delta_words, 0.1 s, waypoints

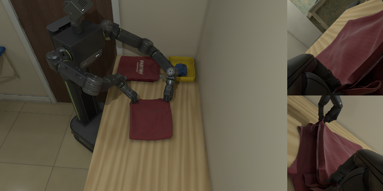R -60 1206 991, 12 99 -7, 87 -14 -48, 1, tips 13 31 105, 18 44 106, 4 45 104, -11 41 101, -23 40 92. L 159 1205 995, -5 98 -19, 25 19 95, 1, tips 13 -29 104, 17 -42 105, 3 -43 104, -10 -38 101, -23 -40 92. Base. Camera 1265, 0 76 65, 100 -1 0

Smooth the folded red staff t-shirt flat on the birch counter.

R right 2 down 16 near 14 tipaway 2 cw 5 tipleft 3 close 1t504527487i498483492m500495498r500498499l500500500 L left 3 down 17 near 14 tipaway 2 tipright 1 close 1t503474488i499516492m500504498r501502499l500500500 B500501500
